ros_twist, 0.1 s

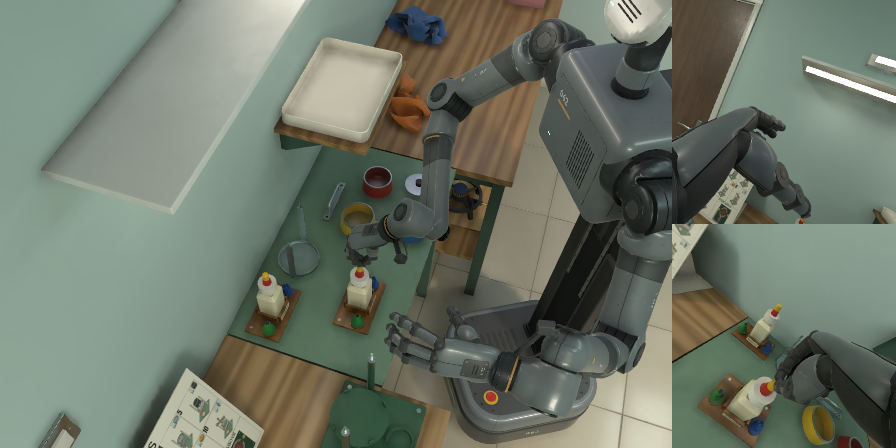R 551 -38 221, 3 1 -100, 90 -43 2, 0, tips 18 41 123, 24 51 121, 6 51 121, -14 43 57. L 525 332 608, 32 -89 -31, -91 -20 -36, 96, tips 17 13 122, 29 -106 124, 6 -107 125, -18 -107 121. Base. Camera 733 793 1564, -9 -58 -81, -98 19 -3

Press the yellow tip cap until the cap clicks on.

right_twist: {linear: {x: 0.001, y: 0.001, z: -0.020}, angular: {x: 0.01, y: 0.09, z: 0.00}}
right_gripper: {position: 0.000}
right_thumb: {thumb_x: -0.024, thumb_y: -0.103, thumb_z: 0.016}
right_index: {index_x: 0.009, index_y: 0.136, index_z: 0.067}
right_middle: {middle_x: 0.000, middle_y: -0.055, middle_z: -0.068}
right_ring: {ring_x: -0.001, ring_y: -0.031, ring_z: 0.070}
left_twist: {linear: {x: 0.000, y: 0.000, z: 0.000}, angular: {x: 0.00, y: 0.00, z: 0.00}}
left_gripper: {position: 0.096}
left_thumb: {thumb_x: 0.000, thumb_y: 0.000, thumb_z: 0.000}
left_index: {index_x: 0.000, index_y: 0.000, index_z: 0.000}
left_middle: {middle_x: 0.000, middle_y: 0.000, middle_z: 0.000}
left_ring: {ring_x: 0.000, ring_y: 0.000, ring_z: 0.000}
cmd_vel: {linear: {x: 0.000, y: 0.000}, angular: {z: 0.00}}
